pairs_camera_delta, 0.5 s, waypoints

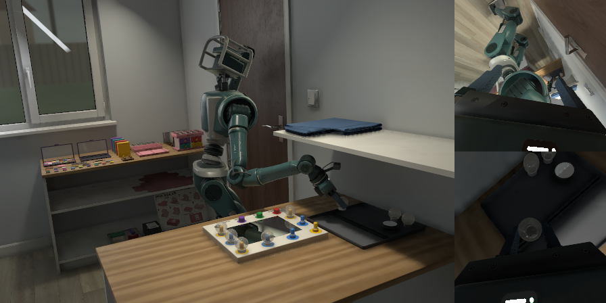R 447 201 1558, 68 73 10, -7 20 -98, 43. L 9 -311 2399, 27 89 -36, 86 -39 -32, 110. Base. Camera 618, -6 -98 -21

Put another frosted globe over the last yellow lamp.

R: position x=-148 y=+6 z=-114 rotation rx=+0.0 ry=+0.1 rz=+0.1 grip=-13 | L: position x=+0 y=+0 z=+0 | base forward=+0 left=+0 turn_left=+0.0
